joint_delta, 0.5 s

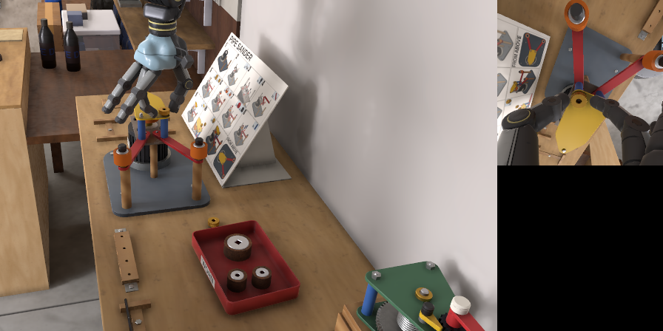R joints 29 27 27 110 -17 47 -156, 661 -83 1043, 0 0 -100, -95 31 0, 32, tips 0 -29 176, 30 125 157, 0 26 177, -30 125 157. Torso joints 538. Camera -220 -833 1572, 75 43 -51, 53 -84 7

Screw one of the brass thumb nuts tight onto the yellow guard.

R497497496501504497518489t500504500i500500500m500493501r500499501
